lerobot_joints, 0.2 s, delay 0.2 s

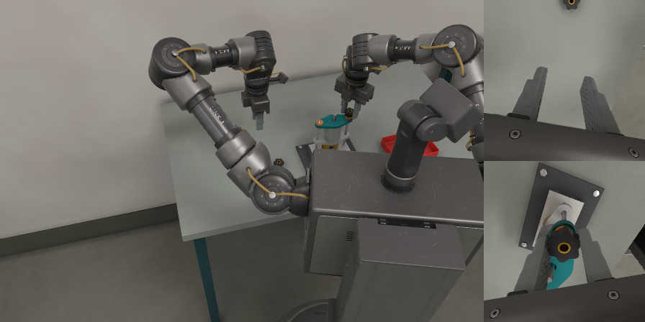R joints 126 -13 -126 79 -51 42 42, 528 49 197, 0 0 -100, -59 -80 0, 32. L joints 139 47 -124 125 -75 28 92, 422 335 233, 0 0 -100, -94 -35 0, 38. Torso joints 684. Base. Camera -578 223 1172, 66 11 -74, 12 -99 -4
{"right_j1.pos": 126.0, "right_j2.pos": -13.3, "right_j3.pos": -125.7, "right_j4.pos": 78.7, "right_j5.pos": -51.5, "right_j6.pos": 42.4, "right_j7.pos": 42.0, "right_grip.pos": 29, "left_j1.pos": 139.2, "left_j2.pos": 47.1, "left_j3.pos": -124.4, "left_j4.pos": 125.0, "left_j5.pos": -75.1, "left_j6.pos": 28.1, "left_j7.pos": 91.9, "left_grip.pos": 34, "t1.pos": 683.7, "forward.pos": 0.0, "left.pos": 0.0, "turn_left.pos": 0.0}

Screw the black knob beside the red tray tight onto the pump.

{"right_j1.pos": 126.4, "right_j2.pos": -13.6, "right_j3.pos": -126.7, "right_j4.pos": 78.6, "right_j5.pos": -50.1, "right_j6.pos": 43.2, "right_j7.pos": -11.8, "right_grip.pos": 20, "left_j1.pos": 139.0, "left_j2.pos": 47.1, "left_j3.pos": -124.5, "left_j4.pos": 124.9, "left_j5.pos": -75.1, "left_j6.pos": 27.9, "left_j7.pos": 91.8, "left_grip.pos": 34, "t1.pos": 684.3, "forward.pos": 0.0, "left.pos": 0.0, "turn_left.pos": 0.0}
